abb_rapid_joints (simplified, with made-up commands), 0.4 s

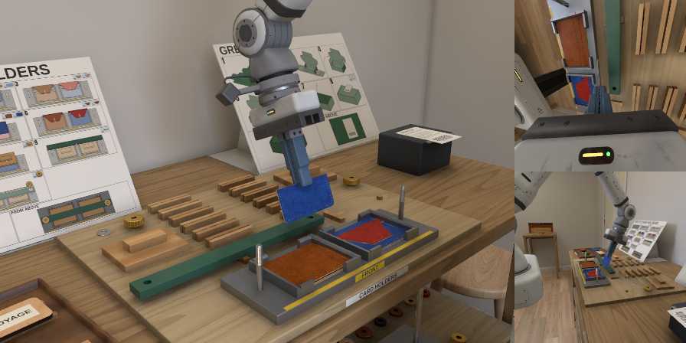R joints -2 35 107 6 60 -80, 498 38 927, -37 8 -93, 91 -19 -38, 0. Torso joints 524. Base. Camera 101 644 1191, 59 -74 -33, -79 -62 -2
MoveAbsJ [-2.3,35.0,106.5,6.0,60.1,-79.6], v10, fine, tool0;
g_MoveTo 0.3;
Set_torso [524.4];
Set_base [0.0,0.0,0.0];

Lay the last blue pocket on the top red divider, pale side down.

MoveAbsJ [2.4,36.6,112.1,6.8,71.6,-84.9], v300, fine, tool0;
g_MoveTo 0.2;
